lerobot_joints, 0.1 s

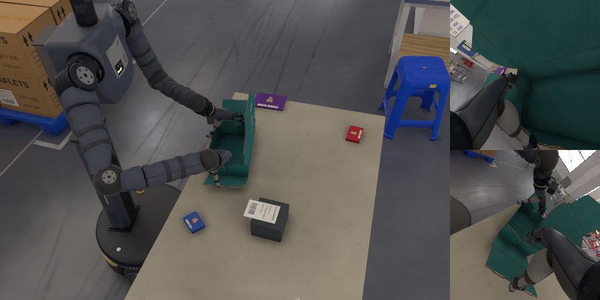R joints 36 49 -51 90 94 -61 -74, 492 -200 116, 12 7 -99, -2 100 7, 96, tips 15 -12 123, 21 106 124, 4 106 125, -12 107 122, -28 104 102. L joints 12 6 -43 98 -24 -91 71, 476 75 62, 3 0 -100, -86 -52 -3, 96, tips 14 36 106, 19 -131 106, 3 -129 109, -13 -123 111, -29 -119 90. Torso joints 822. Base. Camera 734 -1204 1264, -15 69 -71, 99 14 -7
{"right_j1.pos": 36.1, "right_j2.pos": 48.5, "right_j3.pos": -50.9, "right_j4.pos": 89.9, "right_j5.pos": 93.8, "right_j6.pos": -61.1, "right_j7.pos": -73.8, "right_grip.pos": 100, "right_thumb_x.pos": 14.9, "right_thumb_y.pos": -11.8, "right_thumb_z.pos": 122.8, "right_index_x.pos": 20.8, "right_index_y.pos": 105.8, "right_index_z.pos": 124.1, "right_middle_x.pos": 3.8, "right_middle_y.pos": 106.4, "right_middle_z.pos": 125.0, "right_ring_x.pos": -12.4, "right_ring_y.pos": 107.0, "right_ring_z.pos": 121.7, "right_little_x.pos": -28.0, "right_little_y.pos": 104.5, "right_little_z.pos": 102.1, "left_j1.pos": 12.1, "left_j2.pos": 5.8, "left_j3.pos": -42.9, "left_j4.pos": 97.9, "left_j5.pos": -24.3, "left_j6.pos": -90.6, "left_j7.pos": 71.5, "left_grip.pos": 100, "left_thumb_x.pos": 14.3, "left_thumb_y.pos": 36.1, "left_thumb_z.pos": 106.5, "left_index_x.pos": 19.4, "left_index_y.pos": -131.1, "left_index_z.pos": 106.2, "left_middle_x.pos": 3.5, "left_middle_y.pos": -129.4, "left_middle_z.pos": 108.7, "left_ring_x.pos": -12.5, "left_ring_y.pos": -123.1, "left_ring_z.pos": 110.8, "left_little_x.pos": -29.2, "left_little_y.pos": -119.4, "left_little_z.pos": 89.7, "t1.pos": 822.5, "forward.pos": 0.0, "left.pos": 0.0, "turn_left.pos": 0.0}

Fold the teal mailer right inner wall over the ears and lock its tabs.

{"right_j1.pos": 33.1, "right_j2.pos": 50.9, "right_j3.pos": -46.0, "right_j4.pos": 81.4, "right_j5.pos": 105.3, "right_j6.pos": -66.0, "right_j7.pos": -86.1, "right_grip.pos": 100, "right_thumb_x.pos": 15.2, "right_thumb_y.pos": -11.4, "right_thumb_z.pos": 123.3, "right_index_x.pos": 20.8, "right_index_y.pos": 105.9, "right_index_z.pos": 124.1, "right_middle_x.pos": 3.7, "right_middle_y.pos": 106.5, "right_middle_z.pos": 125.0, "right_ring_x.pos": -12.6, "right_ring_y.pos": 106.9, "right_ring_z.pos": 121.7, "right_little_x.pos": -28.0, "right_little_y.pos": 104.7, "right_little_z.pos": 102.2, "left_j1.pos": 12.1, "left_j2.pos": 6.0, "left_j3.pos": -42.6, "left_j4.pos": 96.0, "left_j5.pos": -23.2, "left_j6.pos": -89.5, "left_j7.pos": 71.4, "left_grip.pos": 100, "left_thumb_x.pos": 14.8, "left_thumb_y.pos": 31.4, "left_thumb_z.pos": 109.5, "left_index_x.pos": 20.7, "left_index_y.pos": -124.5, "left_index_z.pos": 110.5, "left_middle_x.pos": 4.1, "left_middle_y.pos": -129.1, "left_middle_z.pos": 108.8, "left_ring_x.pos": -12.6, "left_ring_y.pos": -123.1, "left_ring_z.pos": 110.9, "left_little_x.pos": -29.1, "left_little_y.pos": -119.4, "left_little_z.pos": 89.6, "t1.pos": 821.6, "forward.pos": 0.0, "left.pos": 0.0, "turn_left.pos": 0.0}
